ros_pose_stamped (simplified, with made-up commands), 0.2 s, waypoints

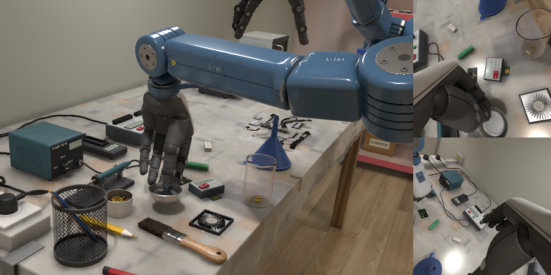R 731 -281 331, 0 0 -100, 100 0 0, 136, tips 21 -15 175, 30 148 177, 6 149 178, -18 150 173, -40 147 146. L 893 60 53, 0 40 -92, 1 92 40, 0, tips 21 -56 176, 29 -74 178, 6 -72 178, -18 -70 173, -39 -73 155. Camera 691 920 484, 14 -93 -35, -98 -18 8
right_pose: {position: {x: 0.7308, y: -0.2815, z: 0.3309}, orientation: {x: -0.707, y: -0.707, z: 0.001, w: 0.000}}
right_gripper: {position: 0.1363}
right_thumb: {thumb_x: 0.0212, thumb_y: -0.0155, thumb_z: 0.1753}
right_index: {index_x: 0.0299, index_y: 0.1484, index_z: 0.1770}
right_middle: {middle_x: 0.0056, middle_y: 0.1491, middle_z: 0.1780}
right_ring: {ring_x: -0.0178, ring_y: 0.1497, ring_z: 0.1727}
right_little: {little_x: -0.0399, little_y: 0.1470, little_z: 0.1459}
left_pose: {position: {x: 0.8925, y: 0.0602, z: 0.0527}, orientation: {x: 0.005, y: 0.979, z: 0.206, w: 0.001}}
left_gripper: {position: 0.0000}
left_thumb: {thumb_x: 0.0210, thumb_y: -0.0563, thumb_z: 0.1758}
left_index: {index_x: 0.0293, index_y: -0.0744, index_z: 0.1779}
left_middle: {middle_x: 0.0060, middle_y: -0.0724, middle_z: 0.1780}
left_ring: {ring_x: -0.0180, ring_y: -0.0700, ring_z: 0.1727}
left_little: {little_x: -0.0391, little_y: -0.0726, little_z: 0.1554}

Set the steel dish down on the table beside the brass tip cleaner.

right_pose: {position: {x: 0.7304, y: -0.2803, z: 0.3313}, orientation: {x: -0.707, y: -0.707, z: 0.001, w: 0.000}}
left_pose: {position: {x: 0.8979, y: 0.0635, z: 0.0245}, orientation: {x: 0.004, y: 0.978, z: 0.209, w: 0.008}}
left_gripper: {position: 0.0006}
left_thumb: {thumb_x: 0.0210, thumb_y: -0.0618, thumb_z: 0.1743}
left_index: {index_x: 0.0293, index_y: -0.0709, index_z: 0.1769}
left_middle: {middle_x: 0.0060, middle_y: -0.0699, middle_z: 0.1770}
